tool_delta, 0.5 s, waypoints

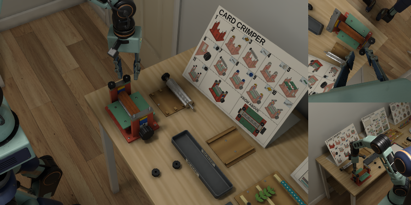R -82 938 870, 1 100 1, -99 1 11, 41. Base. Camera 1104, 0 78 62, 100 -1 0

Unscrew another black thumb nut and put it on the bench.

R489509500500500514500 B500500500
